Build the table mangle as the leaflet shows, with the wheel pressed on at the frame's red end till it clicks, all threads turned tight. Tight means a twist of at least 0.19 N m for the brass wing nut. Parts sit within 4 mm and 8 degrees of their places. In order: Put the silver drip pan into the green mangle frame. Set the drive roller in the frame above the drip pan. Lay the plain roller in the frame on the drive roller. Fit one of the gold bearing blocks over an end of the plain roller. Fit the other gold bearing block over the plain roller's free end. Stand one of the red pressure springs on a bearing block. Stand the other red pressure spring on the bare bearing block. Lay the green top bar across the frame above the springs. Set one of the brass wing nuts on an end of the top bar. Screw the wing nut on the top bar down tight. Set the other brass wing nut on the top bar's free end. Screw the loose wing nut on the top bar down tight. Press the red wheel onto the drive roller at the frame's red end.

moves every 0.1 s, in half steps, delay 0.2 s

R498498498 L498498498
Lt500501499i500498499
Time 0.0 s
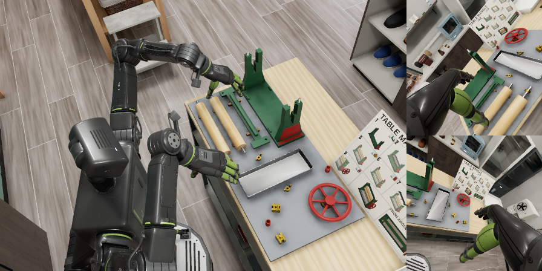C556 R486731371500600500600500504096t515488623i521606624m504606625r487607622l472604602e453704296 L494759465499600500400499496096t515512623i521394624m504394625r487393622l472396602e405731500

Lt500508497i500491496m500495498r500498499
Lt499515492i500484491m500490494r500492495l499495497
Lt501520487i500479485m500482487r500485490l499489492
Lt501517487i500484488m500482486r500483488l498483485
Lt500510491i500490490l499487488
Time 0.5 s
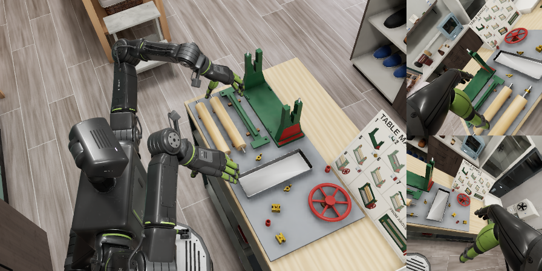C556 R485731371500600500600500504096t515488623i521606624m504606625r487607622l472604602e453704296 L494759465499600500400499496096t515523618i521385620m504387621r487388618l471393600e405731500

Li500495494m500493494r500492494
Lt499501498m500497498r500494495l499496495
Lt500500499i500499499l499496496
hold
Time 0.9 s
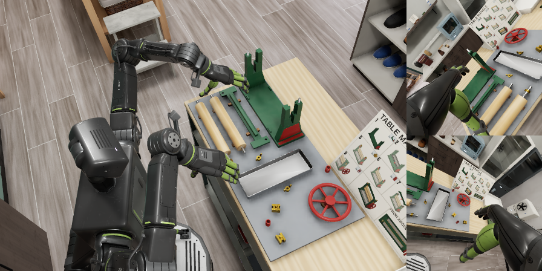C556 R485731371500600500600500504096t515488623i521606624m504606625r487607622l472604602e453704296 L494759465499600500400499496096t515536607i521371607m504370608r487371606l470378587e405731500

L498498502
L495502510498500500500
L494506521494498499500e487522509
L492510529494498499500e483528512
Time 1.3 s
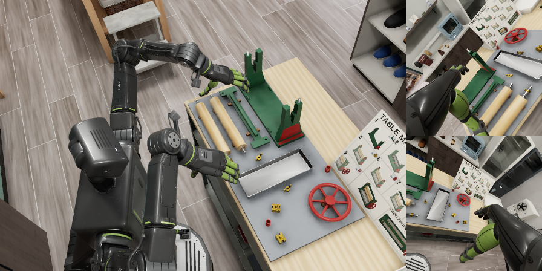C556 R485731371500600500600500504096t515488623i521606624m504606625r487607622l472604602e453704296 L494759466499600500400499496096t515536606i521370607m504369608r487369604l469375583e405733501

L491514533492500499500e485536513
L491520533490502499500e485544515
L493528531488502499500e489556517
L496536526486504499500e495564516
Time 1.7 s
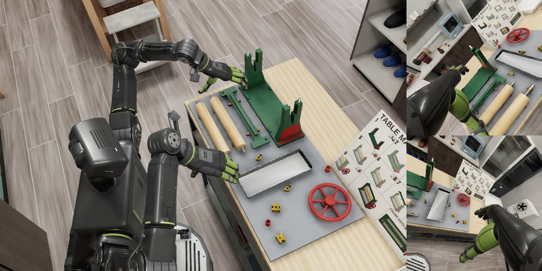C556 R485731371500600500600500504096t515488623i521606624m504606625r487607622l472604602e453704296 L492762473500600493400500495096t515536606i521370607m504370608r487369604l469375583e401740504

L502542520486510499500e501568514
L507548509486514499500e511572511
L514552495486518499500
Re502500502 L522552478486522499500e534574503
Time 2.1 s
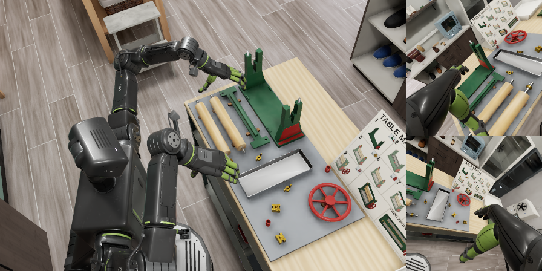C556 R485731371500600500600500504096t515488623i521606624m504606625r487607622l472604602e453704296 L492773478500598481400500502096t515536606i521370607m504370608r487369604l469375583e401756507

L529548461486526499500e544568498
L535544443490532497500e556562493
R500500496 L540540428494536495500e567556486
L541528414495540492500e573544482
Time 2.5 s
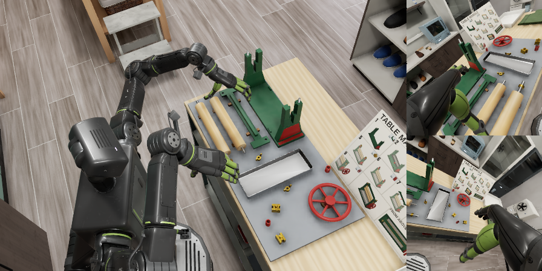C556 R485731371500600500600500504096t515488623i521606624m504606625r487607622l472604602e453704296 L497783472497596471402502519096t515536606i521370607m504370608r487369604l469375583e412772507

L540522404497542492500e582530475
L537514398503542492500e584520471
L533506393507544489500e585508466
L527498397509542489500e579496465
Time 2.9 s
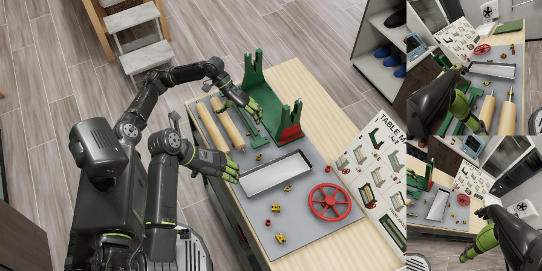C556 R486731371500600500600500504096t515488623i521606624m504606625r487607622l472604602e453704296 L507790449491596472415508553096t515536606i521370607m504370608r487369604l469375583e430780501

L519494400511540489500e573488464
L514492408513536487500e565478464
L509490417515534487500e559472465
L506490427515530489500e551474465
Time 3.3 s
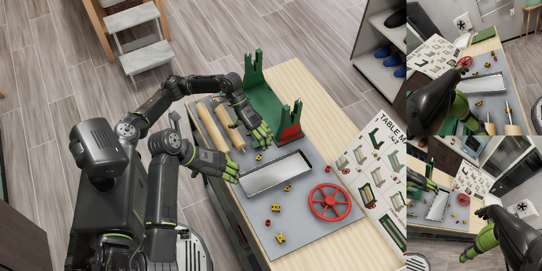C556 R486731371500600500600500504096t515488623i521606624m504606625r487607622l472604602e453704296 L512790430492598481434509575096t515536606i521370607m504370608r487369604l469375583e447777493

L502490436515528491500e543472468
L502492450513522491500e538472471
L501494462511516493500e524478480
L498494472508512495500e517486484
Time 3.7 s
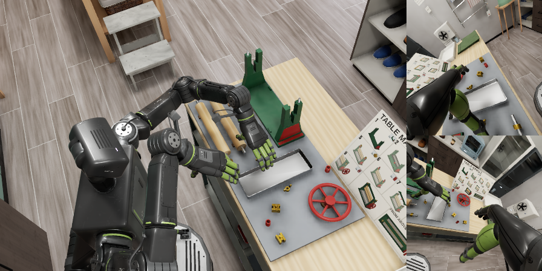C556 R486731371500600500600500504096t515488623i521606624m504606625r487607622l472604602e453704296 L514788415497600496455503589096t515536606i521370607m504370608r487369604l469375583e457770486

L498492482504508496500e509490491
hold
hold
hold
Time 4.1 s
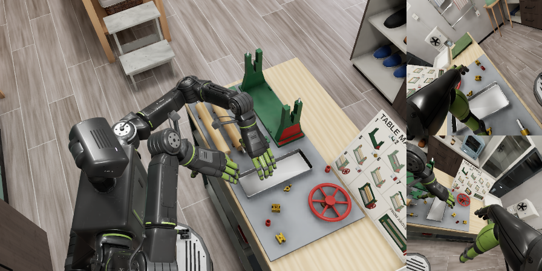C556 R486731371500600500600500504096t515488623i521606624m504606625r487607622l472604602e453704296 L515788411500600500461500592096t515536606i521370607m504370608r487369604l469375583e460768484

hold
hold
L496496496
hold
hold
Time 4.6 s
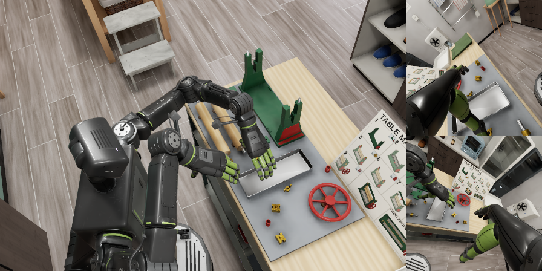C556 R486731371500600500600500504096t515488623i521606624m504606625r487607622l472604602e453704296 L515788411500600499461500592096t515536606i521370607m504370608r487369604l469375583e460768484

R496498478502494496500 L520538498502500500500t500498502i500503502m500503502r500503502l501502502
R494496456503486490500 L544578500t500491508i500513510m500512510r500512510l503509511
R496496434505480488500 L554596499t500488510m500512510r500512510
R495498424505476486500 L550584498t500490508i500512509m500512509r500512509l502507508
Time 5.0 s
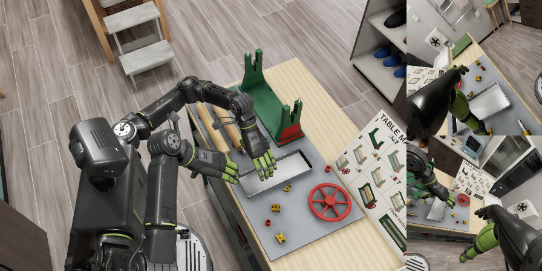C556 R485731368503600501600497507096t515488623i521606624m504606625r487607622l472604602e452706290 L517794411500600500461500592096t515535607i521372608m504371610r487371606l470376585e461772482

R493498420505474484500e474552404 L528552500t500493505i500504504m500506504r500506504l500508507
R491496420507474483500e468558406 Lt500495502i500504503m500506503r500505503l500504504
R491494422507474483500e466566413 L498496502t500496502i500504502r500503502l500504503
R493496424505474484500e465572419 Lt500497502m501500500
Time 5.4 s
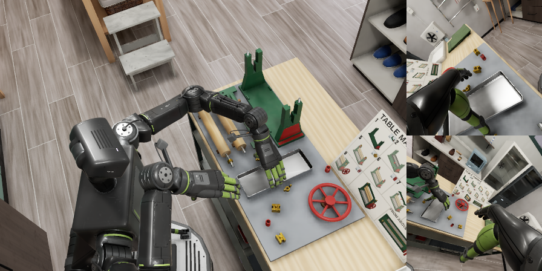C556 R485731350515599507595484527096t515488623i521606624m504606625r487607622l472604602e447717269 L526808411499600500461499592096t515522618i521385619m504385621r487385617l472390598e462777479

R495498424505474484500e460574427 L498500500t500497501i500507502m500503501
R496496426505474484500 Lt500505497i500501500m500500501
R496496436505478486500 Lt500496501m499500500
R496498452503484490500 Lt500499500i500497499m500499500l499496497
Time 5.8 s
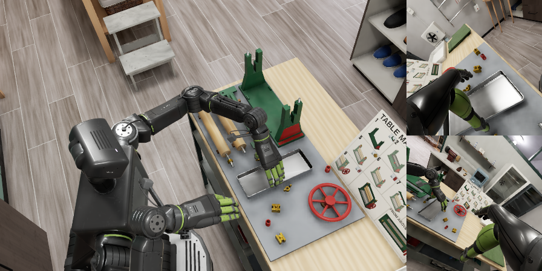C556 R485730335525596514586472542096t515488623i521606624m504606625r487607622l472604602e438733253 L526808411500600500461500592096t515518620i521391621m504388622r487387618l473393600e462777479

R496498476 Lt502498501
R497498494500498500500 Lt500501500i500499500
R498498502
R498498504500500500500 Lt499500500
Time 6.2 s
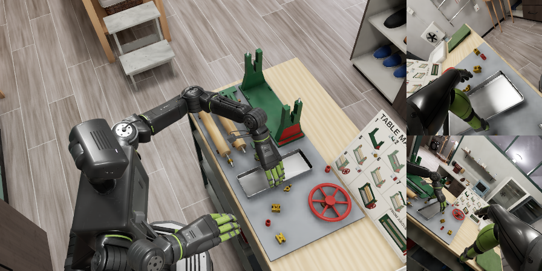C556 R484730326529594518579466550096t515488623i521606624m504606625r487607622l472604602e434740248 L526808411500600500461500592096t516518619i521389620m504387622r487387618l472391599e462777479

hold
hold
hold
hold
R496496502
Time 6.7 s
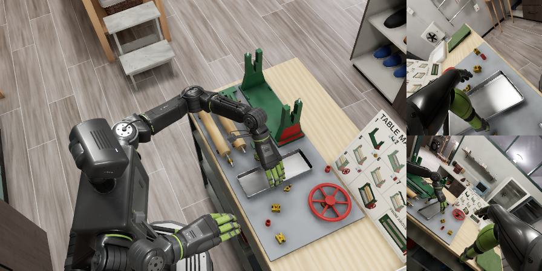C556 R485730327529594518579466550096t515488623i521606624m504606625r487607622l472604602e434740248 L526808411500600500461500592096t515518620i521388621m504387622r487387618l472391599e462777479

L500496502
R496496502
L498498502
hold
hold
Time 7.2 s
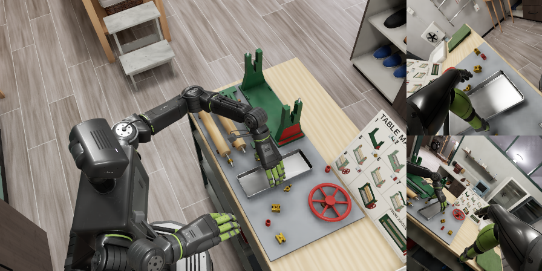C556 R484730327529594518579466550096t515488623i521606624m504606625r487607622l472604602e434740248 L526808411500600500461500592096t515518620i521388621m504387622r487387618l472391599e462777479

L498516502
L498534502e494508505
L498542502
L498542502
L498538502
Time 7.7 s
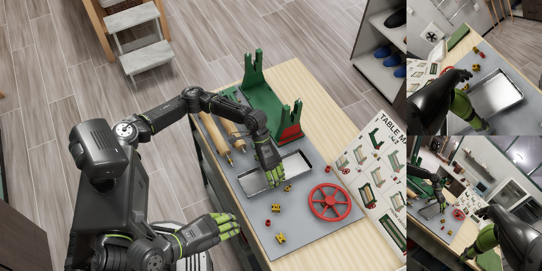C556 R484730327529594519579466550096t515488623i521606624m504606625r487607622l472604602e434740248 L526815412500600500461500592096t515518620i521388621m504387622r487387618l472391599e461779480

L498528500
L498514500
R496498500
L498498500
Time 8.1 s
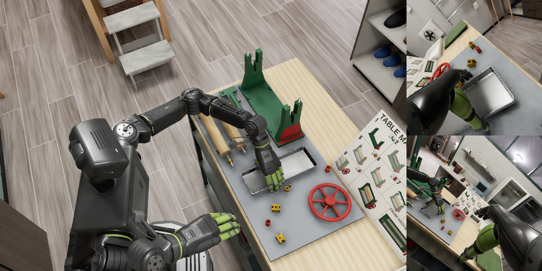C556 R484730327529594518579466550096t515488623i521606624m504606625r487607622l472604602e434740248 L526821412500600500461500592096t515518620i521388621m504387622r487387618l472391599e461782480

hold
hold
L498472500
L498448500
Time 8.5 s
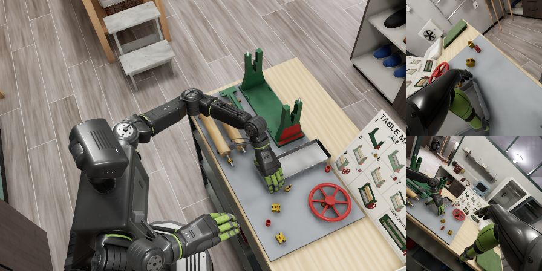C556 R484730327529594518579466550096t515488623i521606624m504606625r487607622l472604602e434740248 L526821412500600500461500592096t515518620i521388621m504387622r487387618l472391599e461782480

L496438500
L496442500
L498464500
hold
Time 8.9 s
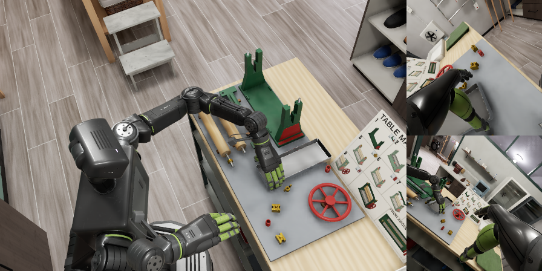C556 R484730327529594518579466550096t515488623i521606624m504606625r487607622l472604602e434740248 L526811412500600500461500592096t515518620i521388621m504387622r487387618l472391599e462778480

L498498502
hold
hold
hold
L498474500
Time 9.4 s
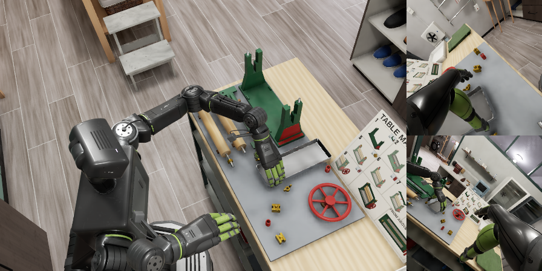C556 R484730327529594518579466550096t515488623i521606624m504606625r487607622l472604602e434740248 L526808412500600500461500592096t515518620i521388621m504387622r487387618l472391599e462777480

L498450500
L498428500
L496416500
L496408500e511452491
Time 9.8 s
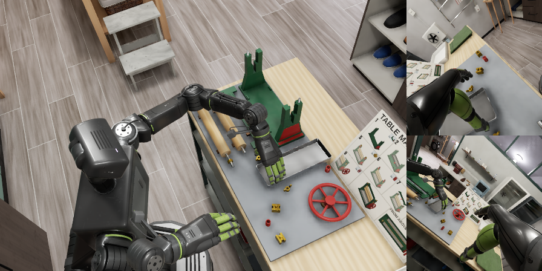C556 R484730327529594518579466550096t515488623i521606624m504606625r487607622l472604602e434740248 L526797412500600500461500592096t515518620i521388621m504387622r487387618l472391599e463773479

L498410500e511452489
L498424500e509462487
L496442500e507472489
L498468500
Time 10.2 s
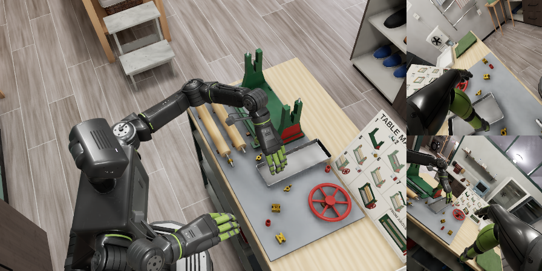C556 R484730327529594518579466550096t515488623i521606624m504606625r487607622l472604602e434740248 L526779412500600500461500592096t515518620i521388621m504387622r487387618l472391599e466763476

L498490500
hold
hold
hold
hold
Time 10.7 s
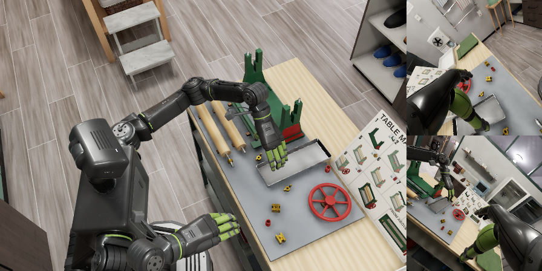C556 R484730327529594518579466550096t515488623i521606624m504606625r487607622l472604602e434740248 L526777411500600500461499592096t515518620i521388621m504387622r487387618l472391599e467761475

R498494500 L498494502
R498482500e498482500 L498482502e500484500
R498464502e498464500 L498464500e500466500
R496452502e502456502 L498450500e500456500
R496450502e504456504 L498448502e502456498
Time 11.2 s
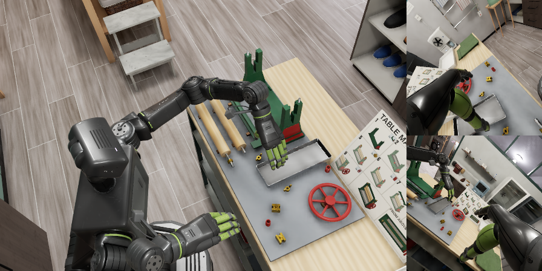C556 R484724327529594518579466550096t515488623i521606624m504606625r487607622l472604602e433736248 L526771411500600500461500592096t515518620i521388621m504387622r487387618l472391599e467757475

R498454500e502458502 L498454500e500460500
R498458500e500460500 L496458500e500460500
R496462500e500462500 L496462502e500462502
R496460502e500462500 L498460502e500462500
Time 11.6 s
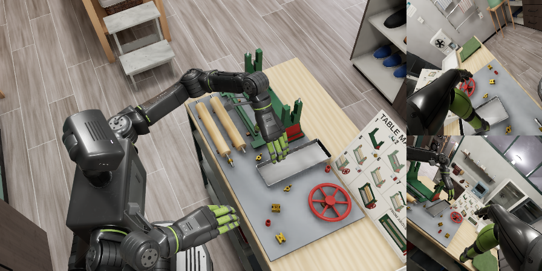C556 R484716327529594518579466550096t515488623i521606624m504606625r487607622l472604602e434726249 L526762411500600500461500592096t515518620i521388621m504387622r487387618l472391599e467748475

R496468502e498466498 L498468500e500468500
R496482500e498478496 L496482500e498478502
R498494500
hold
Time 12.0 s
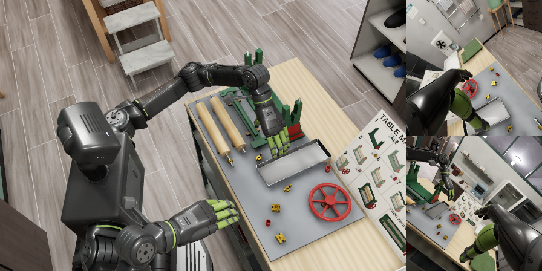C556 R484709327529594518579466550096t515488623i521606624m504606625r487607622l472604602e433719248 L526756412500600500461500592096t515518620i521388621m504387622r487387618l472391599e467741475

hold
hold
hold
B502498504
B506492515
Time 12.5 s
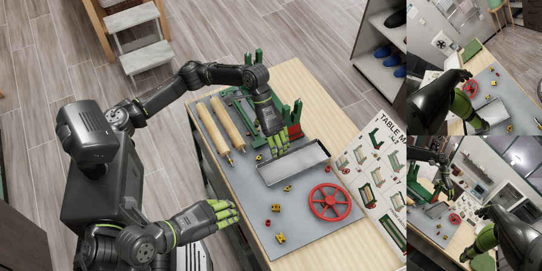C556 R484709327529594518579466550096t515488623i521606624m504606625r487607622l472604602e433719248 L526756412500600501461499592096t515518620i521388621m504387622r487387618l472391599e466741476

B511485528
B516478540
B521472551
B525467560
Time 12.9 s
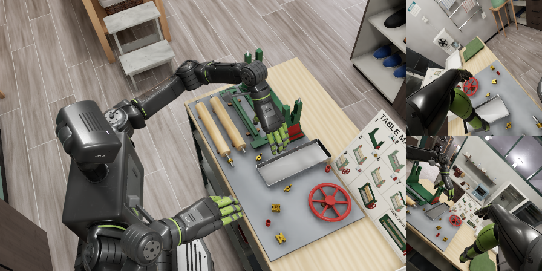C556 R490709329528594520576466555096t515488623i521606624m504606625r487607622l472604602e448719246 L526756416500600500455500589096t515518620i521388621m504387622r487387618l472391599e463741475

B528465566
B531462572
B531461574
B531462573
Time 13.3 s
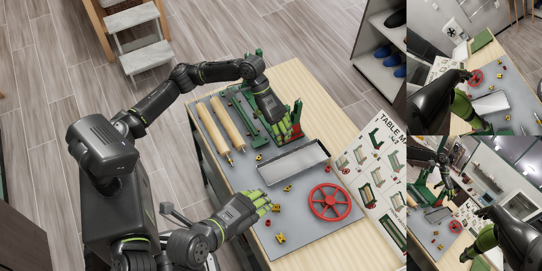C556 R510709333523594525564466568096t515488623i521606624m504606625r487607622l472604602e486719245 L529756425500600501439499579096t515518620i521388621m504387622r487387618l472391599e455741472

B530463570
B528465566
B524470558
B520474550
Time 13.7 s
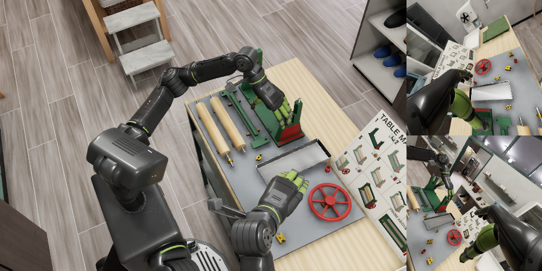C556 R531709344517594530548466581096t515488623i521606624m504606625r487607622l472604602e526719252 L530756438500600500423499564096t515518620i521388621m504387622r487387618l472391599e446741468

B515479539
B511485526
B505493513
hold
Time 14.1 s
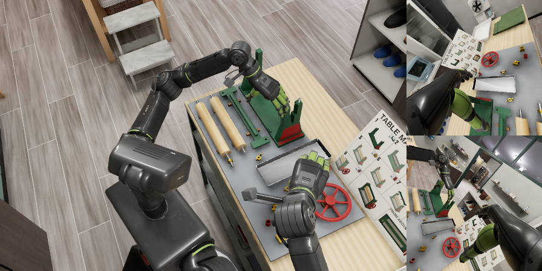C556 R543710353513594532536466587096t515488623i521606624m504606625r487607622l472604602e548719260 L528756446500600500415499552096t515518620i521388621m504387622r487387618l472391599e441741464

hold
hold
hold
hold
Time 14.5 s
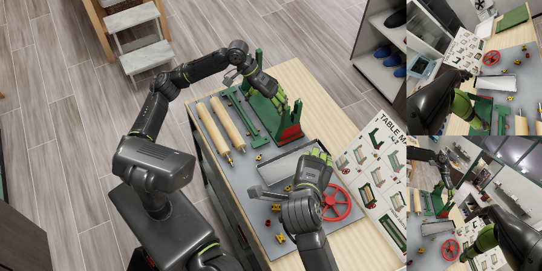C556 R543709354513594532535466587096t515488623i521606624m504606625r487607622l472604602e549719261 L527756447500600500414500551096t515518620i521388621m504387622r487387618l472391599e441741464

hold
hold
hold
L496500498500498500500
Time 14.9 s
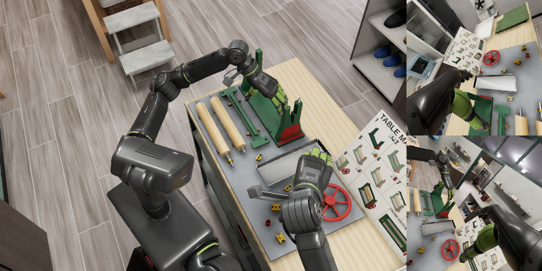C556 R544709354512594532535466587096t515488623i521606624m504606625r487607622l472604602e549719260 L528756447499600500414499551096t515518620i521388621m504387622r487387618l472391599e442741464

R496498500 L503508494500490500500
L511520489500482500500
L517530482500474500500
L520534478500466500500
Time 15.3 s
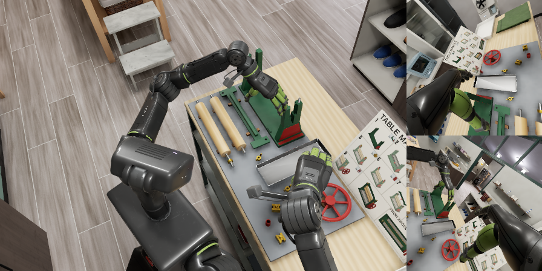C556 R543709354513594532535466587096t515488623i521606624m504606625r487607622l472604602e549719260 L529759446499600500411499545096t515518620i521388621m504387622r487387618l472391599e441742464

L522536476500464500500
L522538476500464498500
L522538476500464498500
L522536478500464498500
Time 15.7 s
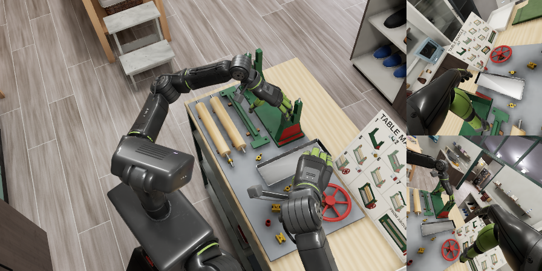C556 R544709354512594532535466587096t515488623i521606624m504606625r487607622l472604602e549719261 L534766441499600500403499523096t515518620i521388621m504387622r487387618l472391599e442744464

L522536478500464498500
L524538476500464500500
L522538476500464500500
L522538478500464500500e535504485
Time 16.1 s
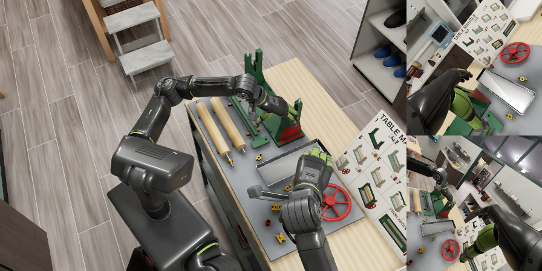C556 R544709354512594532535466587096t515488623i521606624m504606625r487607622l472604602e549719261 L540776436499600500400499492096t515518620i521388621m504387622r487387618l472391599e447747462

L520536478500466500500
L520534478500464498500
L518534480500464498500
L517530484500464500500
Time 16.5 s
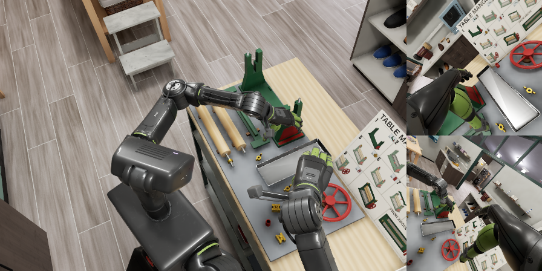C556 R544709354512594532535466587096t515488623i521606624m504606625r487607622l472604602e549719261 L544784431499600500405499469096t515518620i521388621m504387622r487387618l472391599e455748458

L513528487500464500500
L513526489502464500500
L511524491502464500500
L509522493500464500500
